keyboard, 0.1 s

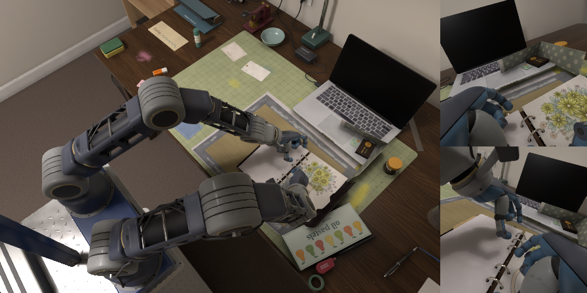R 141 969 430, -38 84 39, 72 0 69, 39, tips 13 4 96, 13 74 97, 5 37 63, -9 34 55. L 193 970 521, 38 84 -39, -72 0 -69, 38, tips 13 -4 96, 13 -74 97, 5 -37 63, -9 -34 55. Camera 1764, -6 86 50, 100 7 0

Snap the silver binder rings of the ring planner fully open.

R> a3 f5 L> d1 f5 s3
